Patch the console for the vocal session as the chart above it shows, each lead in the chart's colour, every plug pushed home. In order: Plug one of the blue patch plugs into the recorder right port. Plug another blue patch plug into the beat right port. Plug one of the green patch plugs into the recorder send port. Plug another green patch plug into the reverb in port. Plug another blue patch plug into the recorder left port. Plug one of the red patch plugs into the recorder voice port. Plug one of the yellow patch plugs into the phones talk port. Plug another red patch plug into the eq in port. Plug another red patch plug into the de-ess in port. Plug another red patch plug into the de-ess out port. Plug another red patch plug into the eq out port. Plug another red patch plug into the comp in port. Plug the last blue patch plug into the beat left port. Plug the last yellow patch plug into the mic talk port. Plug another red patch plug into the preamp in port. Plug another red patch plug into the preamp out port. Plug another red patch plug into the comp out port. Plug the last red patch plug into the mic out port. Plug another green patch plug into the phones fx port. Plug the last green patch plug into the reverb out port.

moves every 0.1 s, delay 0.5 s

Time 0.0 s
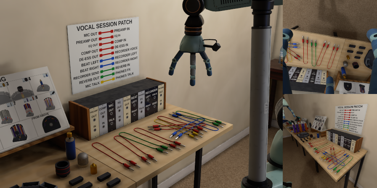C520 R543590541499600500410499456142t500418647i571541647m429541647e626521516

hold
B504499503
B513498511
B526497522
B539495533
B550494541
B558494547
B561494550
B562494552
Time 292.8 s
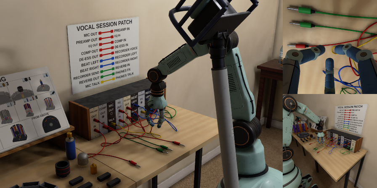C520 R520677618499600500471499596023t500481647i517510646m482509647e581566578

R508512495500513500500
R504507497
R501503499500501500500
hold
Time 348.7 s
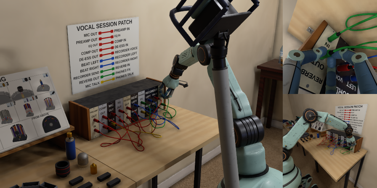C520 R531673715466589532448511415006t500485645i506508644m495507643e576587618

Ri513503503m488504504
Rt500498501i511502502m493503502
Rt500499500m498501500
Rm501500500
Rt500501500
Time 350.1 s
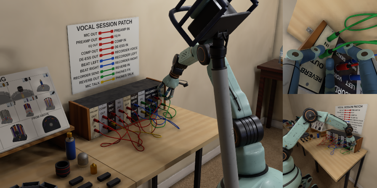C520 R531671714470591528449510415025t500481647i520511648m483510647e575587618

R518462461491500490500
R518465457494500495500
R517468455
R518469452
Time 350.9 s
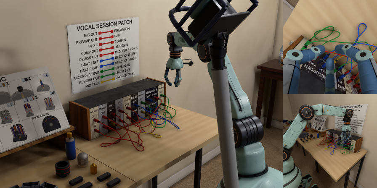C520 R544643688499600501450501413023t500481647i517510647m483510647e577578606

R510486469
R507491479
R504494487
R501497494
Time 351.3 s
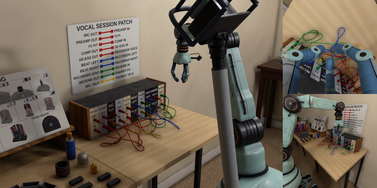C520 R551632668499600501450501413023t500481647i517510647m483510647e584567586

R500500498
hold
hold
hold
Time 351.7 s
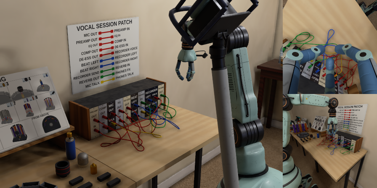C520 R555627657499600501450500413023t500481647i517510647m483510647e587564576

hold
hold
hold
hold
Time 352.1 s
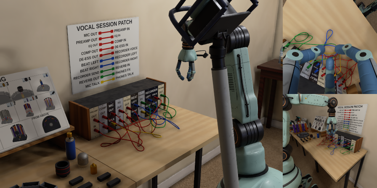C520 R555627657500600500450500413023t500481647i517510647m483510647e588564576

hold
hold
hold
hold
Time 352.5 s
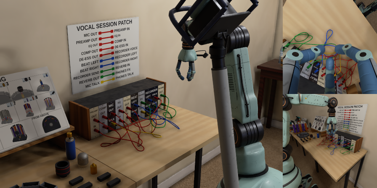C520 R555627657500600500450500413023t500481647i517510647m483510647e588564576

hold
hold
hold
hold
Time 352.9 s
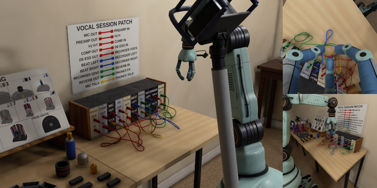C520 R555627657500600500450500413023t500481647i517510647m483510647e588564576

done
